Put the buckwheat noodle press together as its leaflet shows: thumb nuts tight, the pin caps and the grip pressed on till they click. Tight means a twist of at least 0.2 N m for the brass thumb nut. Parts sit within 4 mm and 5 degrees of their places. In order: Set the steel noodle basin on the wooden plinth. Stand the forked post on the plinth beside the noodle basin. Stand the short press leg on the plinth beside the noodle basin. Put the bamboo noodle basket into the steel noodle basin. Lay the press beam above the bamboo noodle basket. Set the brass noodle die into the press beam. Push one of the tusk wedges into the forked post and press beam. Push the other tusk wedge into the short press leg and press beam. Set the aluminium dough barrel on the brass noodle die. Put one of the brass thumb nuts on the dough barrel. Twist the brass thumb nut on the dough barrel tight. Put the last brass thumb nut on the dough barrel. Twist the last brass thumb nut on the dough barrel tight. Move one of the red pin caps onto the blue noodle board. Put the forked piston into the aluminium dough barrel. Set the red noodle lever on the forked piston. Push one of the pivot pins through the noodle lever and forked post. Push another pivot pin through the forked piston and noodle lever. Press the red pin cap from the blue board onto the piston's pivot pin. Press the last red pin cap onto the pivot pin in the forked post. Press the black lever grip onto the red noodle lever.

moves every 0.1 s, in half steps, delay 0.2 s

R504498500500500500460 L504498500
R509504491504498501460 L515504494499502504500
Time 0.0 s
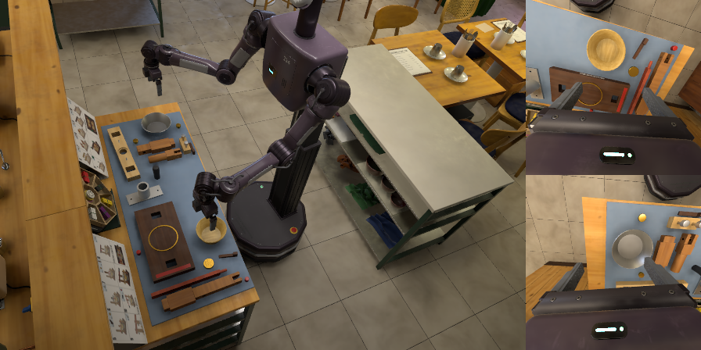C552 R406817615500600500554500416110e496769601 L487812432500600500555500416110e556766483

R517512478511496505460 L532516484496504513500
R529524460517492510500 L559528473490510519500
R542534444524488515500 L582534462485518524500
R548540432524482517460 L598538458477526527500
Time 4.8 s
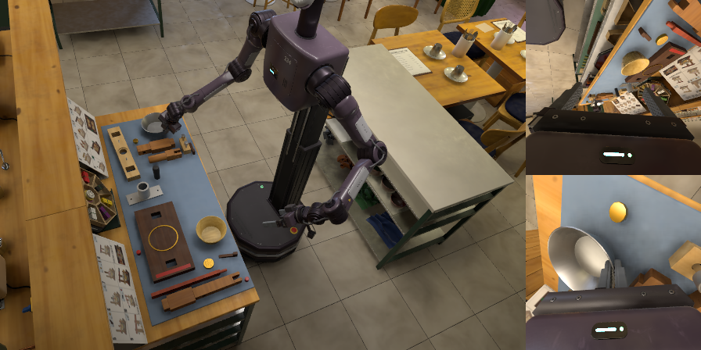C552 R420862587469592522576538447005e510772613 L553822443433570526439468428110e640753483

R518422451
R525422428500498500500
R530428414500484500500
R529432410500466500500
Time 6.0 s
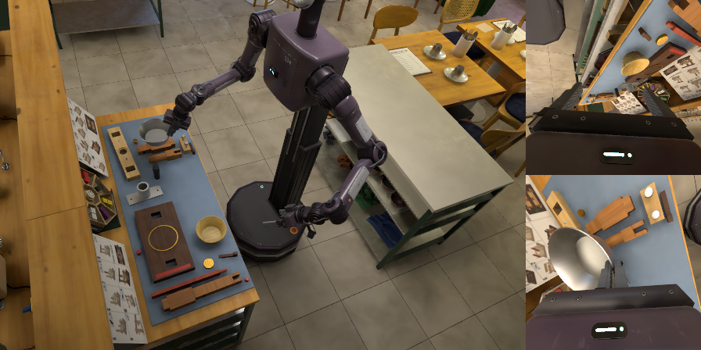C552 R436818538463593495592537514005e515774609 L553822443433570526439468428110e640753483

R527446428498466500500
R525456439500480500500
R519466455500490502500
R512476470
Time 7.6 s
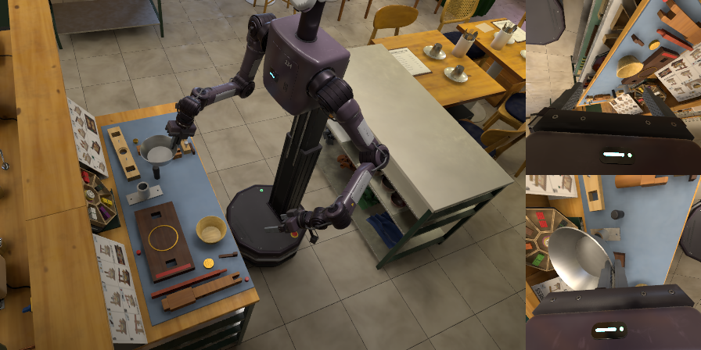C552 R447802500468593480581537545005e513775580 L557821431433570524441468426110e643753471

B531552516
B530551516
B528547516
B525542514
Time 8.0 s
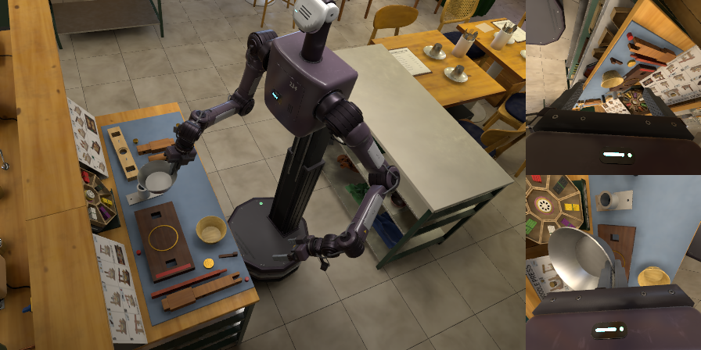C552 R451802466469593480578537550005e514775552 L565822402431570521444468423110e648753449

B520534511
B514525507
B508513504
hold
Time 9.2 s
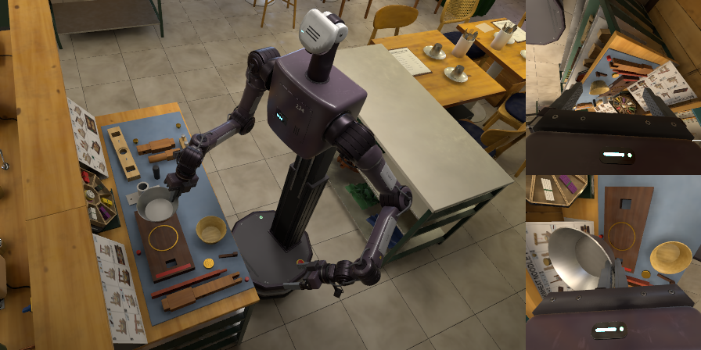C552 R456802442469593478576538553005e515775530 L571822383431570518447468421110e653753433

hold
R500500502 L500500502
R500506500e498508496 L500508500e498510496
R500516502e498520496 L500518500e500520496
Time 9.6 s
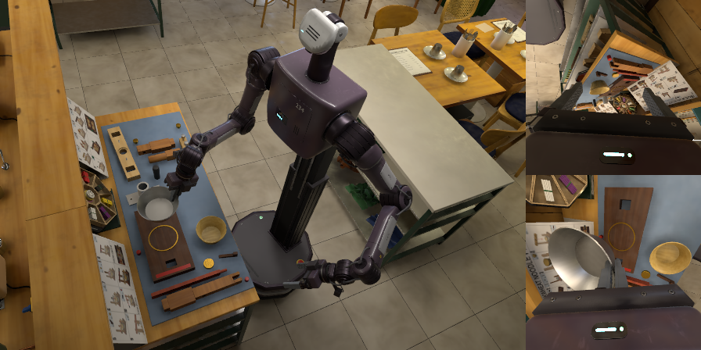C552 R456802443469593478576538552004e515775530 L571822384431570518447468421110e653753433

R500528504e500532498 L500528504e500532498
R500536504e500538500 L500536504e500540498
R500544504e498542502 L500544504e498544498
R500552502e495540505 L500552502e496544497
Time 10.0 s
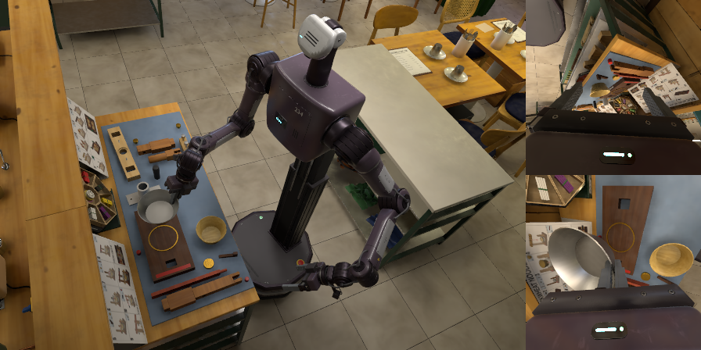C552 R456809443470593478576537552004e515781530 L571829383431570518447468421110e653759433

R500546502e497540504 L500548502e498542496
R500538502e500540500 L500540504e500540498
R502536504e500540498 L502536504e500542498
R500538504e498540498 L502538504e498542498
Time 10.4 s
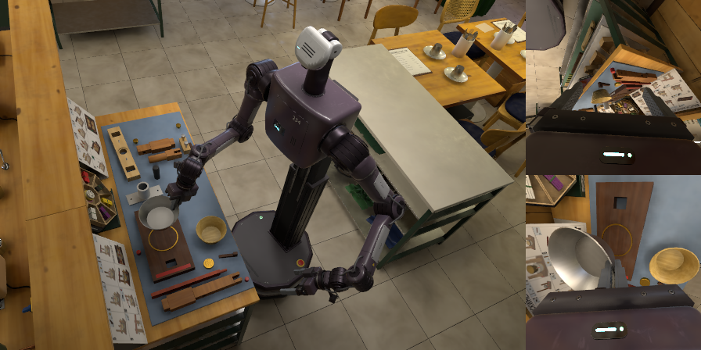C552 R456819443470593478576537553004e515791531 L571840383431570518447468421110e653769432

R500536502e500540498 L500536502e498542498
R500536502e500540498 L498538502e498542498
R500538502e498540500 L500540502e500540498
R500540504e498540500 L500540504e500540498
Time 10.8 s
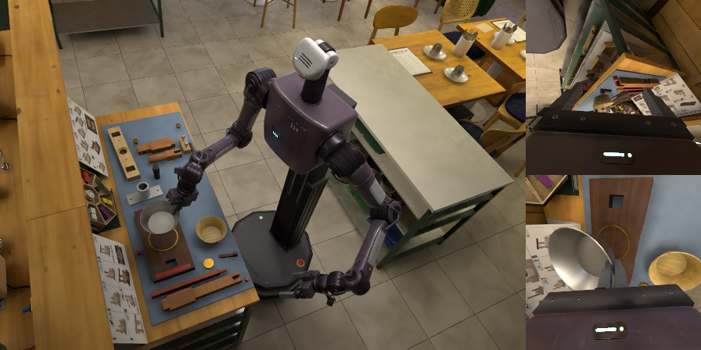C552 R456828443470593478577537552004e515800531 L571848383431570518447468421110e653778433

R500540504e498540500 L500540504e500542498
R500538504e500540500 L500540502e498542498
R502536502e500540498 L500536502e498540498
R500534502e500540498 L500534502e500540498
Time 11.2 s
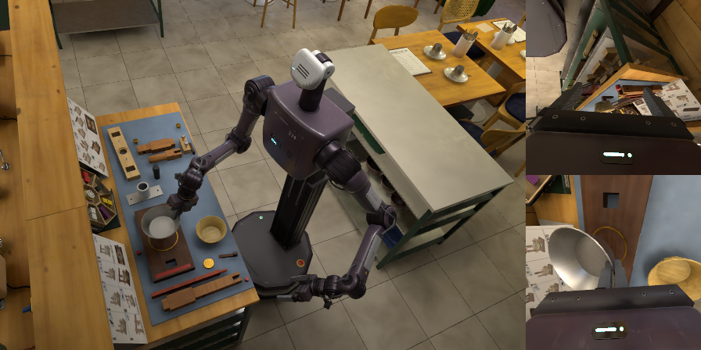C552 R456838443470593478576537553004e515809531 L571858383431570518447468421110e653787432

R500538502e498540500 L500538502e500540498
R500538502e498540500 L500538502e500540498
R500538502e498540500 L500540502e498542498
R500536502e500540498 L502538502e500542498
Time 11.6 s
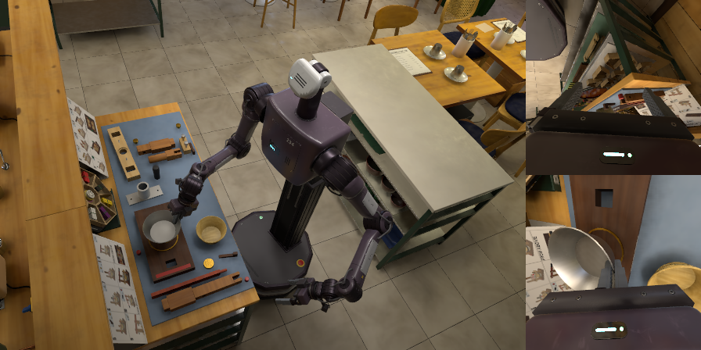C552 R456847443470593478576537552004e515818531 L571867383431570518447468421110e653796432

R500528504e501540496 L500530504e502540500
R500518504e501532494 L500518504e502530500
Re500516498 L500508502e500516498
hold
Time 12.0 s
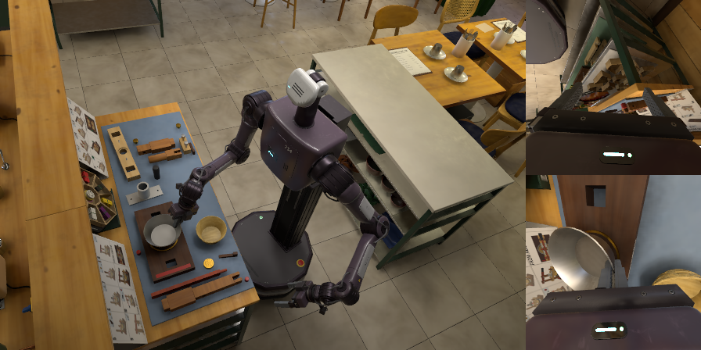C552 R456854443470593478576537553005e515827530 L571874384431570518447468421110e653804433

hold
R500500502
hold
hold
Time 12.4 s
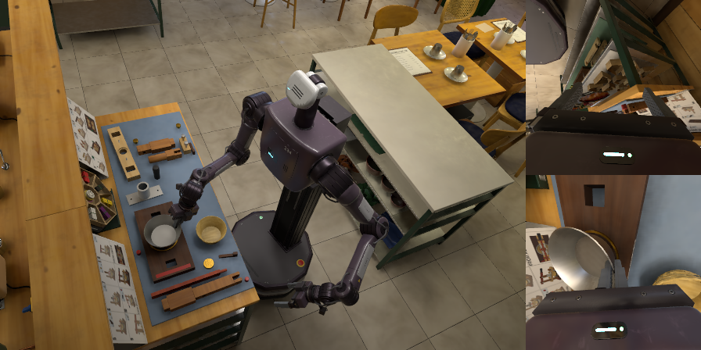C552 R456854443469593478576538552005e515827530 L571874383431570518447468421110e653805433

R500502500498502502500
R500506496496506502500
R500508496494506501500
R500510498496504500500
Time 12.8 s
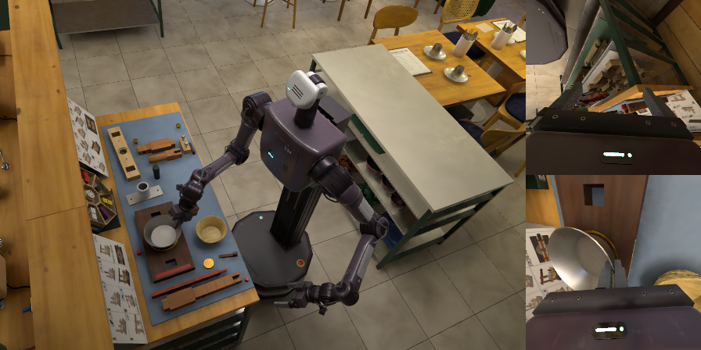C552 R456855442468592478577539550004e514827531 L571874383431570518447468421110e653805433

R500512502
R500512502
R500508502
hold
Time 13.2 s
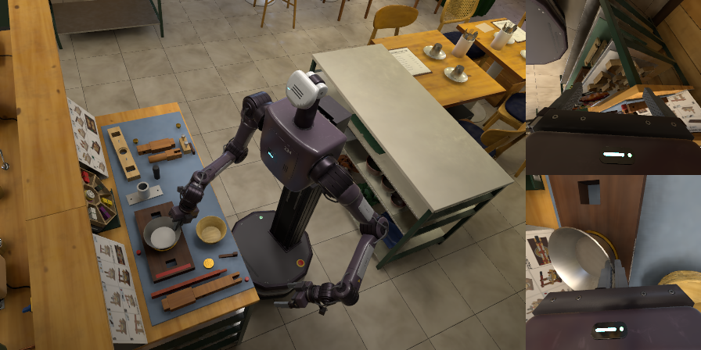C552 R456858442468592477578539549005e513826533 L571874383431570518447468421110e653805433

hold
R500500502500500500520
hold
hold
hold
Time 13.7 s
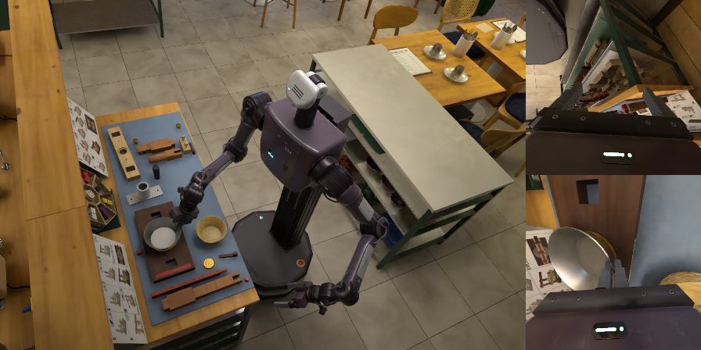C552 R456858442467592477578540549005e512826533 L571874383431570518447468421110e653805433

hold
hold
R503492506 L496494500498498500500
R511472509 L481480496496492500500e508492503
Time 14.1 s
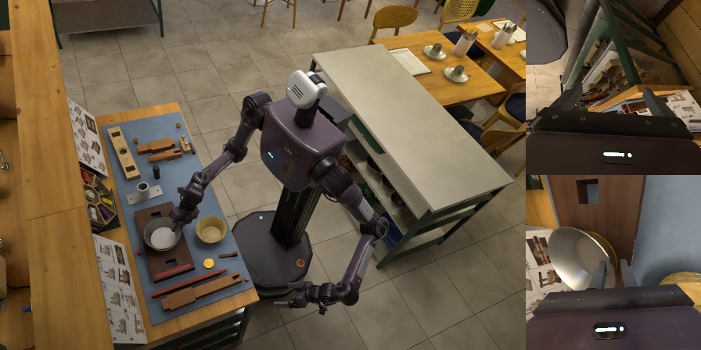C552 R456858442467592477578540549025e512826533 L571874383431570518447468421110e653805433

R518450514 L463462493494486499460e511490507
R518438516497498504500 L442444489492478499460e498504518
R509432507492494515500 L426432485492470501460
R488426485484486530500 L417426482492464501460
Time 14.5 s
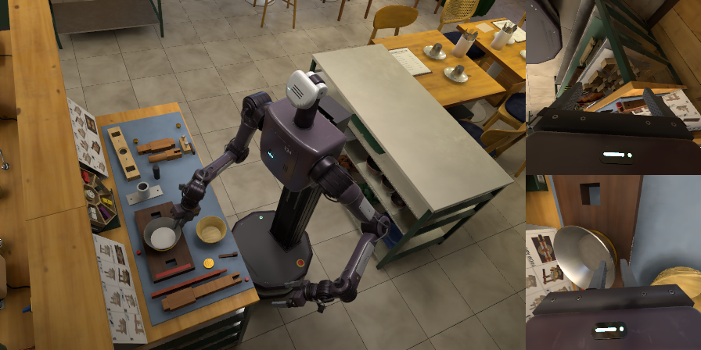C552 R458850443467591476578540548025e516827533 L565868382430571510453466419110e654804435

R464424468477478539500 L413424483496462500460
R438432473475468541500 L409426483500460504471
R432448500477462539500 L407430485503460506500
R452472554478456533500e512474611 L406434491509460505500
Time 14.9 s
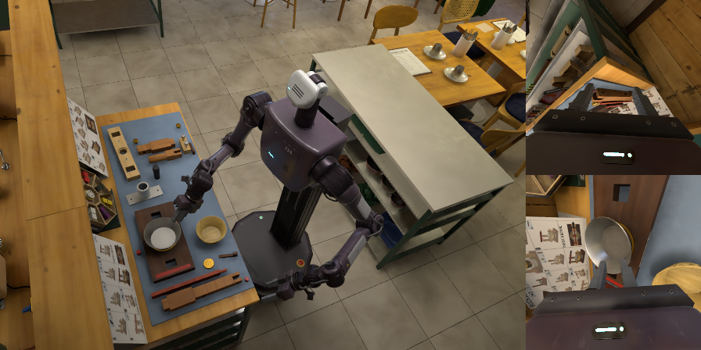C552 R454834439451577460558564551025e502822544 L546852377430570488477462410070e647811437

R482490599483452526500 L403440500513460506500
R507496618490454515500 L399454513517460508500e405546478
R519496621495456507500 L398472525521462509500
R527498620502458498500 L403494534525466509500
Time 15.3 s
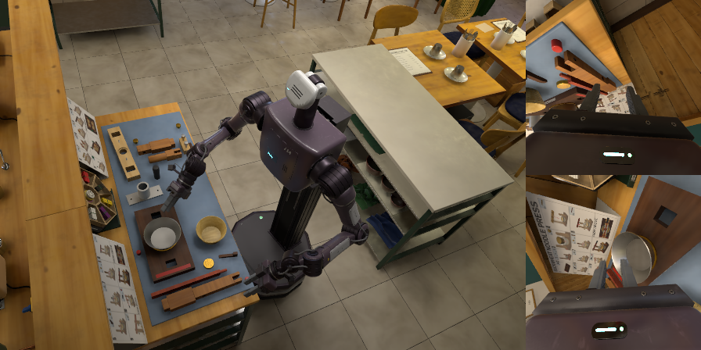C552 R445829453454559433524581554025e507813572 L525839376433569472508469405047e630821431

R531494619507462489500 L416514537525470509500
R535490619508470481500 L435530528523474509500
R537486620509478477500 L456538518521482507500
R537484620511486472500 L475534507515488506500
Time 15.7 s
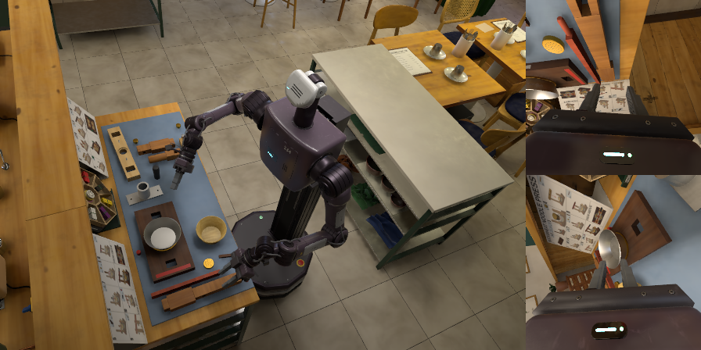C552 R451828480478561424510579560025e514797591 L504839383436570469534489407047e616825432

R536482612510492470500e522452534 L488524499509492505500
R532482597507498473500e524456529
R524486580505502477500e519460524 L502502498
R517490558504504483500e514464518
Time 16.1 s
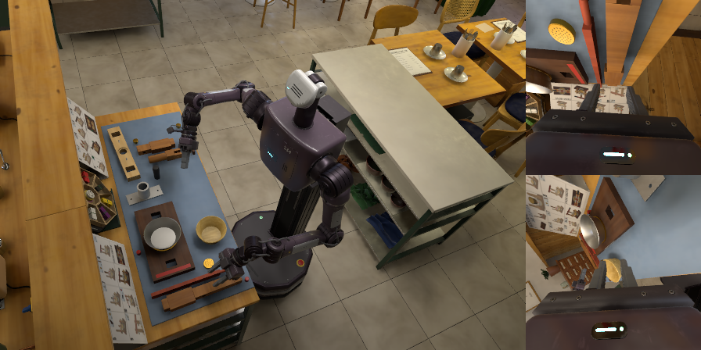C552 R459824505499568427518572567025e520788598 L498845384436571470542500409047e614826432

R511492537503502490500e509478511 L502500500
R504496518e502492504
hold
hold
